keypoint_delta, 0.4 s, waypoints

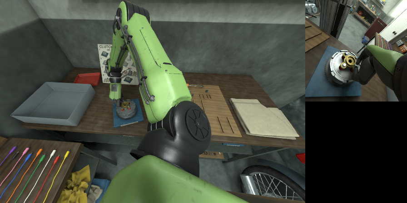R -200 519 393, 0 100 0, -6 0 -100, 5, tips 18 33 106, 18 61 108, 6 44 74, -10 40 66. Base. Head -66 52. Camera 613, 0 79 61, 100 0 0

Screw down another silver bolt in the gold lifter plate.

R499500502498501500502500491t500499500i500500500m500500500r500500500
